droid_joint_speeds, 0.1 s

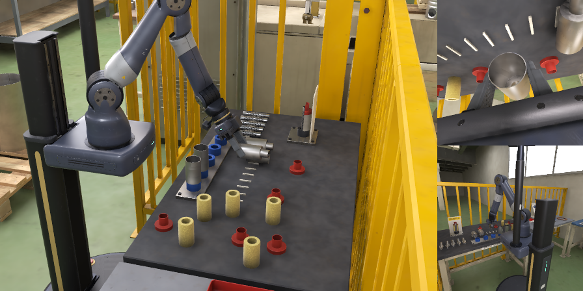R joints -27 44 114 -111 24 137, 492 123 97, 60 -12 -79, 9 99 -8, 48. Torso joints 576. Base. Camera 813 -1412 908, -23 86 -45, 97 26 0

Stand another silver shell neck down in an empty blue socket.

[0.07, -0.01, -0.24, 0.91, 0.60, -0.91, 0.65, 0.001, 0.000, 0.000, 0.00]
